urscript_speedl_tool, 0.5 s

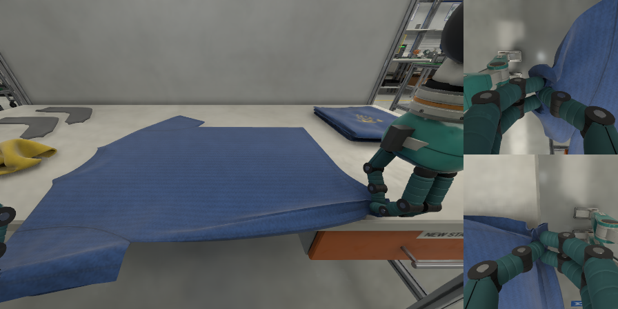R 245 210 189, 1 100 0, 1 0 -100, 0, tips 0 -5 142, 12 7 145, -12 6 144. L -245 184 70, 1 100 0, 0 0 100, 0, tips 0 6 143, 12 -5 145, -12 -6 144. Base. Head 0 32. Camera 1061, 0 53 85, 100 0 0

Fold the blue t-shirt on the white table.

speedl(in_tool([0.001, -0.017, -0.037, 0.00, 0.00, 0.00]), a=5) # right
rq_move(255) # right
set_thumb([0.000, 0.000, 0.000]) # right
set_index([0.000, 0.000, 0.000]) # right
set_middle([0.000, 0.000, 0.000]) # right
speedl(in_tool([0.000, 0.055, -0.094, 0.00, 0.00, 0.00]), a=5) # left
rq_move(255) # left
set_thumb([0.000, 0.000, 0.000]) # left
set_index([0.000, 0.000, 0.000]) # left
set_middle([0.000, 0.000, 0.000]) # left
set_base([0.000, 0.000, 0.000])
set_head([0.00, 0.00])
